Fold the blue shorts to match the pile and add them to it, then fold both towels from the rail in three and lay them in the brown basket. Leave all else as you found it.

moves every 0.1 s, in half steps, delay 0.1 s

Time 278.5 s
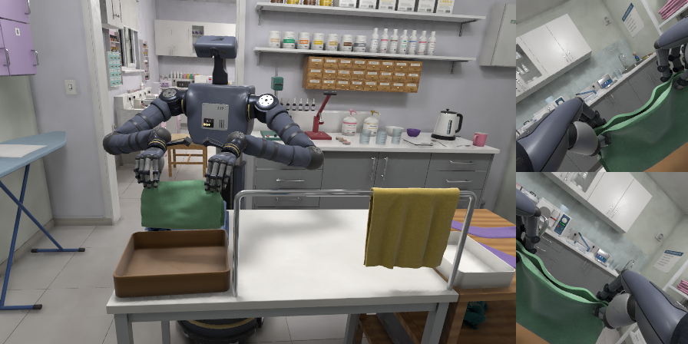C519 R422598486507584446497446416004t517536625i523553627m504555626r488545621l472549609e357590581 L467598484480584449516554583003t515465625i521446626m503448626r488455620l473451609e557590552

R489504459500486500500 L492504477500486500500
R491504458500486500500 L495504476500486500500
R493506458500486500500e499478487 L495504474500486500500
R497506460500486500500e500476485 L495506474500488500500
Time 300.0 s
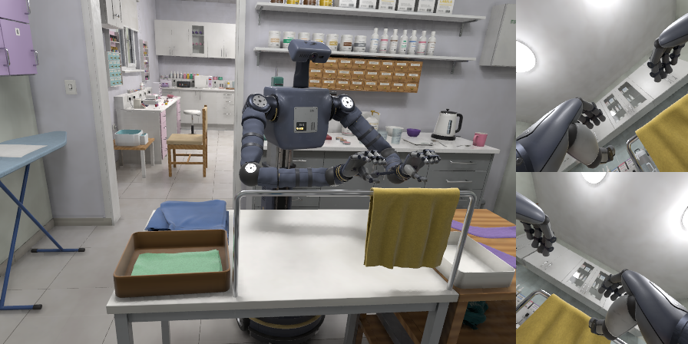C519 R596582488532510406509401493047t515516624i521577626m504578625r488578622l473580609e499605543 L638582495505510401506599510046t515484624i521423625m504423625r487422622l473420609e664605624

L503498503 B509498469
R503498505 B506498478
L503498505 B502498488
R503500503
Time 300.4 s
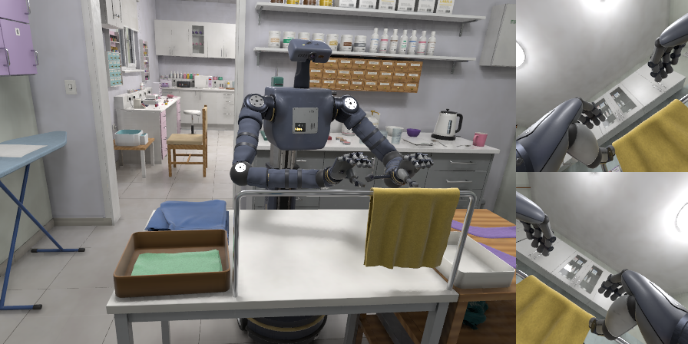C519 R584582480524510403508401492047t515516624i521577626m504578625r488578622l473580609e491605544 L626582484497510401506599509046t515484624i521423625m504423625r487422622l473420609e664605607

R503498503
hold
L500500500
hold
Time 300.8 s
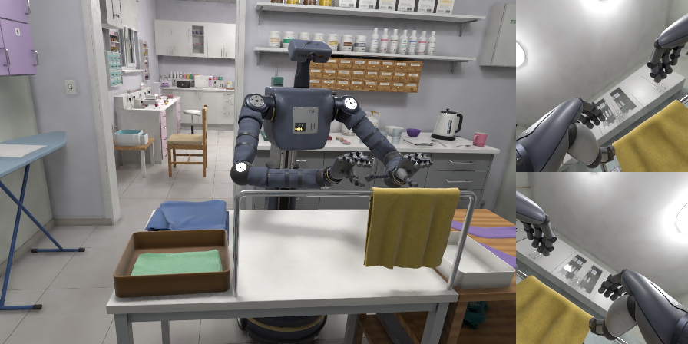C519 R584582481524510403508401492047t515516624i521577626m504578625r488578622l473580609e491605544 L626582485497510401506599509046t515484624i521423625m504423625r487422622l473420609e664605607

hold
hold
hold
R501500498 L501500498 B500500500
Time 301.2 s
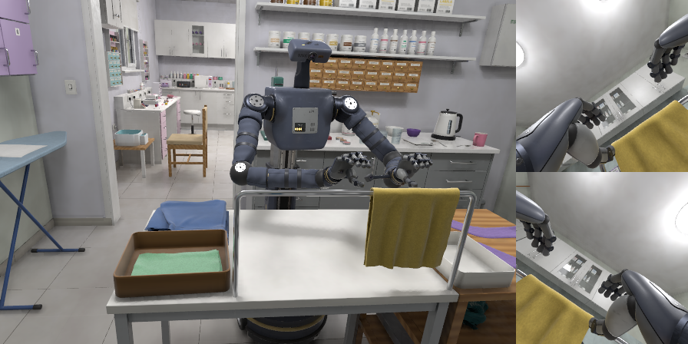C519 R584582481524510403508401492047t515516624i521577626m504578625r488578622l473580609e490605544 L626582484496510401506599509046t515484624i521423625m504423625r487422622l473420609e664605607

R500500494 L500500494498500499500
R501500490498500499500 L501500490
R501502490 L501502488498500499500
R501502490498500499500 L503500488
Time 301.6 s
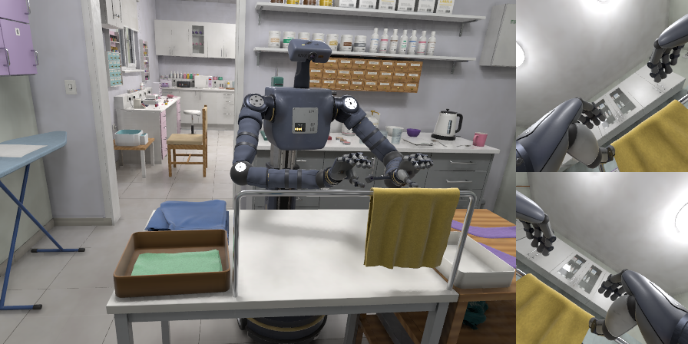C519 R584582479524509403508401493047t515516624i521577626m504578625r488578622l473580609e491605544 L626582483496509400507599508046t515484624i521423625m504423625r487422622l473420609e663605605

R499500489 L503500490498500501500
R499500489496500499500 L501500490
R501500490 L499500489498500499500
R501502490498500501500 L501500488498500499500
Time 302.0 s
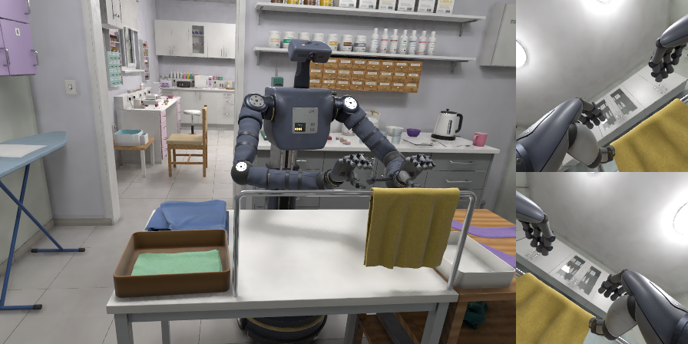C519 R584582477524507403507400495047t515516624i521577626m504578625r488578622l473580609e491605543 L626582480496507400506600507046t515484624i521423625m504423625r487422622l473420609e662604603

R501500490 L501502490498500499500
R499500489498500499500 L501502490498500499500
R501500490 L501500490498500499500
R501502490498500499500 L503500488498500499500
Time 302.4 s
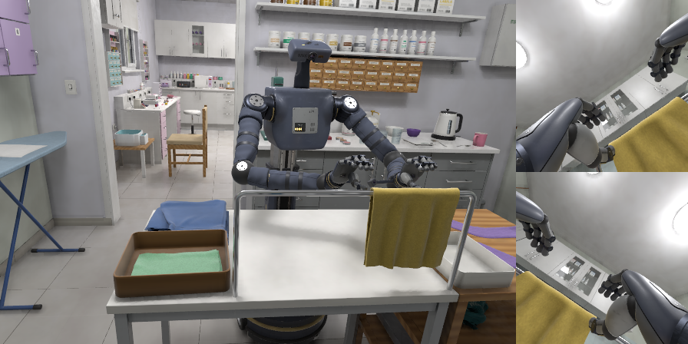C519 R584582474524505403507400496047t515516624i521577626m504578625r488578622l473580609e492604543 L627583478496506400507600505046t515484624i521423625m504423625r487422622l473420609e662603601

R501502488498500499500 L501500488498500499500
R501502488498500499500 L501502490498500501500
R501500490498500499500 L501502490498500501500
R501500490496500501500 L501500490496500499500
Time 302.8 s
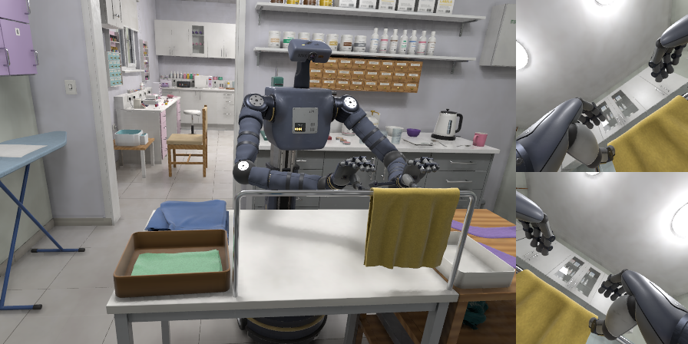C519 R584583472524504403507400498047t515516624i521577626m504578625r488578622l473580609e493603542 L627583475496504400506600504046t515484624i521423625m504423625r487422622l473420609e660603598

R501500490 L501498490
R501502490498500499500 L501500488498500499500
R501500490 L501502488
R501500490498500499500 L501502490498500499500
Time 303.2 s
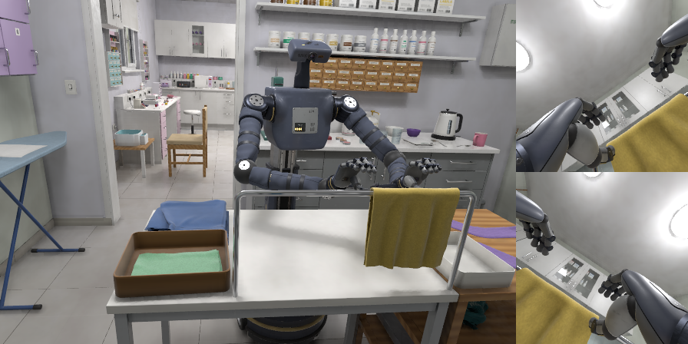C519 R584583469524502403507400500047t515516624i521577626m504578625r488578622l473580609e494603542 L627583473496502400507600502046t515484624i521423625m504423625r487422622l473420609e659602596

R501500490 L501500490
R501500490498500499500 L503500488498500499500
R499502487 L501500490
R501502488498500499500 L501500490498500501500
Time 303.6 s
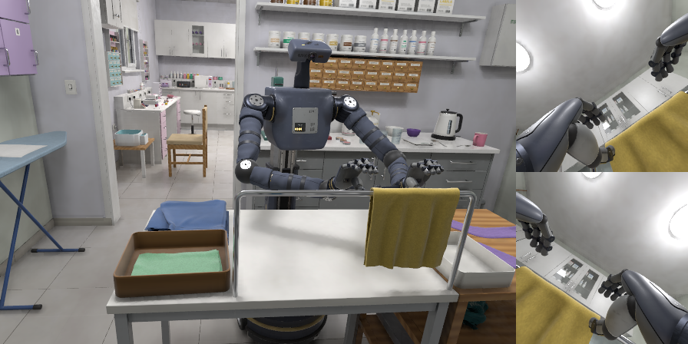C519 R585583467524500403507400501047t515516624i521577626m504578625r488578622l473580609e495602541 L628583470496500400508600500046t515484624i521423625m504423625r487422622l473420609e658601593

R501500490 L501500490
R501500490496500499500 L501500488498500499500
R501500490 L501500488496502499500
R501500490498502501500 L501502488
